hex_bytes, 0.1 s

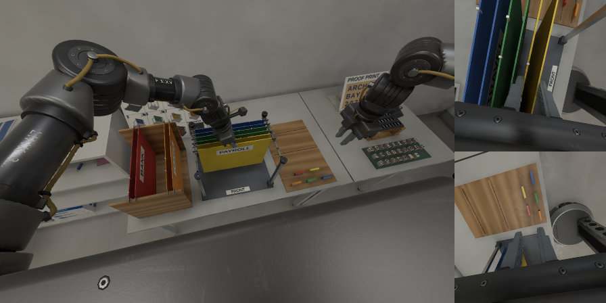R 412 514 362, 0 100 0, 20 0 -98, 24. L 26 595 401, 34 94 7, 19 0 -98, 24. Base. Head -12 59. Camera 858, 0 86 51, 100 0 0

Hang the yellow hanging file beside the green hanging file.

800800800800800800C80800805800800800800A63800800800800800
